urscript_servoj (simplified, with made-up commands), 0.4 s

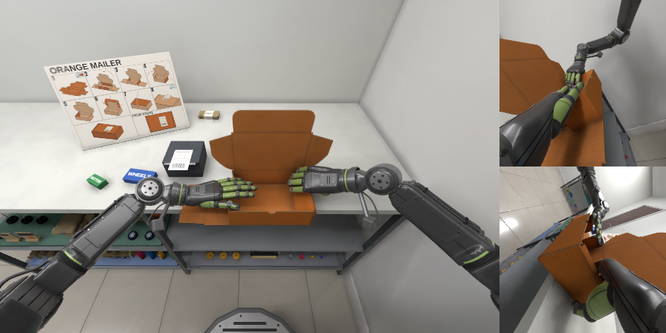R joints 27 52 -35 108 85 -49 -70, 477 -170 828, 50 16 -85, 0 98 18, 45, tips 15 23 124, 21 84 125, 4 83 125, -12 77 122, -28 74 110. L joints 24 39 -37 99 104 -54 -58, 412 62 806, -2 -54 -84, -23 83 -52, 30, tips 57 -103 74, 27 -143 97, 4 -153 102, -17 -145 97, -40 -123 85. Torso joints 369. Base. Head 0 47. Camera 99 0 1338, 68 0 -73, 0 -100 0
right: servoj([0.4764, 0.9084, -0.6185, 1.8886, 1.4778, -0.8544, -1.2222])
right: rq_move(134)
right: set_thumb([0.015, 0.023, 0.124])
right: set_index([0.021, 0.084, 0.125])
right: set_middle([0.004, 0.083, 0.125])
right: set_ring([-0.012, 0.077, 0.122])
right: set_little([-0.028, 0.074, 0.110])
left: servoj([0.4150, 0.6752, -0.6396, 1.7313, 1.8075, -0.9505, -1.0065])
left: rq_move(175)
left: set_thumb([0.057, -0.103, 0.074])
left: set_index([0.027, -0.143, 0.097])
left: set_middle([0.004, -0.153, 0.102])
left: set_ring([-0.017, -0.145, 0.097])
left: set_little([-0.040, -0.123, 0.085])
set_torso([0.369])
set_base([0.000, 0.000, 0.0000])
set_head([-0.0001, 0.8194])

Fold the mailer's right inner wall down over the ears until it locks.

right: servoj([0.3407, 0.9117, -0.5321, 1.8768, 1.6032, -0.6915, -1.4214])
right: rq_move(255)
right: set_thumb([0.019, 0.057, 0.112])
right: set_index([0.020, 0.063, 0.123])
right: set_middle([0.004, 0.072, 0.123])
right: set_ring([-0.012, 0.074, 0.121])
right: set_little([-0.028, 0.079, 0.110])
left: servoj([0.4186, 0.6712, -0.6596, 1.7114, 1.7938, -0.9636, -0.9865])
left: rq_move(174)
left: set_thumb([0.056, -0.103, 0.076])
left: set_ring([-0.018, -0.145, 0.098])
left: set_little([-0.040, -0.114, 0.094])
set_base([0.000, 0.000, -0.0007])
